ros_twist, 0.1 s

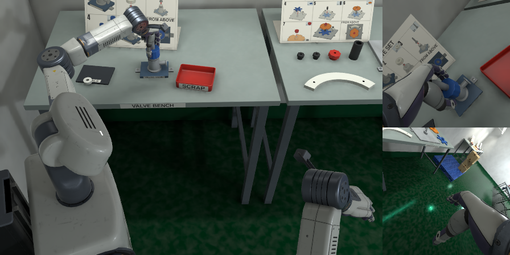R 607 -213 236, 0 0 -100, 100 0 0, 96, tips 15 -12 123, 21 106 124, 4 106 125, -13 107 122, -28 104 102. L 439 742 115, -1 0 -100, -59 -80 1, 63, tips 15 -8 125, 23 -86 126, 6 -86 126, -10 -40 65, -22 -39 58. Base. Camera 117 -511 1046, 25 63 -74, 93 -36 0

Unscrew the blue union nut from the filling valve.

right_twist: {linear: {x: 0.000, y: 0.000, z: 0.000}, angular: {x: 0.00, y: 0.00, z: 0.00}}
right_gripper: {position: 0.096}
right_thumb: {thumb_x: 0.000, thumb_y: 0.000, thumb_z: 0.000}
right_index: {index_x: 0.000, index_y: 0.000, index_z: 0.000}
right_middle: {middle_x: 0.000, middle_y: 0.000, middle_z: 0.000}
right_ring: {ring_x: 0.000, ring_y: 0.000, ring_z: 0.000}
right_little: {little_x: 0.000, little_y: 0.000, little_z: 0.000}
left_twist: {linear: {x: 0.001, y: -0.003, z: 0.004}, angular: {x: 0.00, y: -0.01, z: -1.69}}
left_gripper: {position: 0.063}
left_thumb: {thumb_x: 0.000, thumb_y: 0.000, thumb_z: 0.000}
left_index: {index_x: 0.000, index_y: 0.000, index_z: 0.000}
left_middle: {middle_x: 0.000, middle_y: 0.000, middle_z: 0.000}
left_ring: {ring_x: 0.001, ring_y: -0.006, ring_z: 0.010}
left_little: {little_x: 0.004, little_y: 0.000, little_z: 0.012}
cmd_vel: {linear: {x: 0.000, y: 0.000}, angular: {z: 0.00}}
